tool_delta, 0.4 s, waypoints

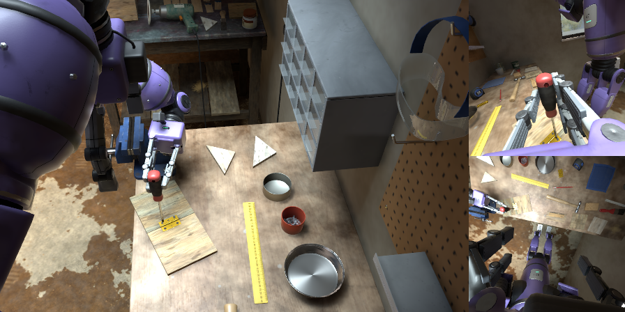R -158 418 408, 0 100 0, 12 0 -99, 128. L -194 861 727, -12 17 -98, -99 -4 11, 31. Camera 1042, 0 73 69, 100 0 0

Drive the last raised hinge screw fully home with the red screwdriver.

R498500500500500500500 L501512504582505486470
